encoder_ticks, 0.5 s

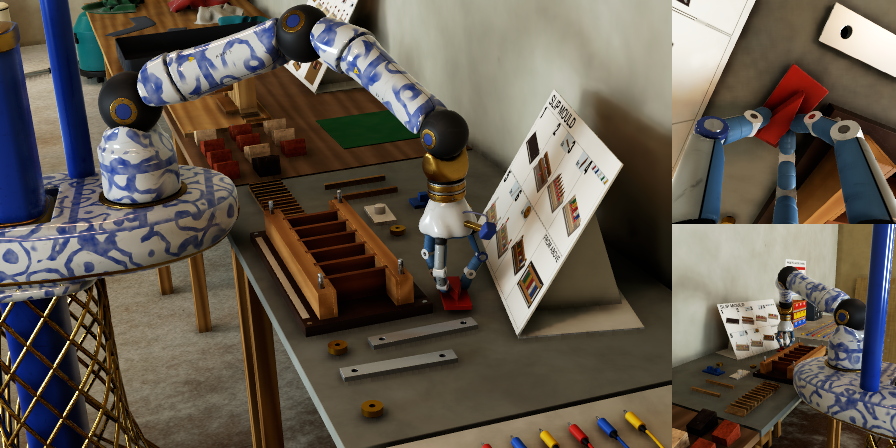R joints 12 66 -44 68 46 63 122, 546 -336 891, 0 0 -100, -100 1 0, 16, tips 0 -23 147, 10 9 144, -9 9 144. Torso joints 595. Base. Camera 174 -1885 1638, 12 92 -37, 99 -15 -7
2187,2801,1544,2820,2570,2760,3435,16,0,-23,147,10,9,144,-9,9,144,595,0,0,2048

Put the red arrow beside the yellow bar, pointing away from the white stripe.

2124,2646,1516,2958,2503,2777,3237,2,0,-7,140,8,-3,141,-8,-2,141,594,0,0,2048
